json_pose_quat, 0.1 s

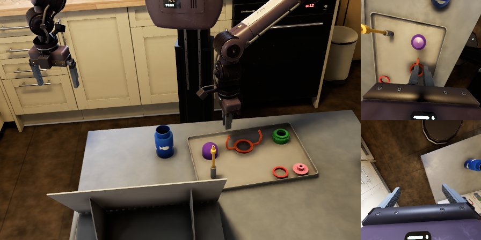R 520 -331 282, 0 0 -100, 0 100 0, 110. L 462 196 114, 1 0 -100, -91 -41 0, 12. Base. Camera 1483 274 974, -75 -17 -63, -18 98 -5
{"right": {"position": [0.520, -0.331, 0.282], "rotation": [0.001, 0.000, -1.000, -0.001], "gripper": 0.110}, "left": {"position": [0.462, 0.196, 0.114], "rotation": [0.000, -0.840, 0.543, -0.003], "gripper": 0.012}, "base": [0.000, 0.000, 0.000]}

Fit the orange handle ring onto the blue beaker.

{"right": {"position": [0.520, -0.330, 0.282], "rotation": [0.001, 0.000, -1.000, 0.000]}, "left": {"position": [0.453, 0.234, 0.101], "rotation": [0.000, -0.833, 0.554, -0.003]}}
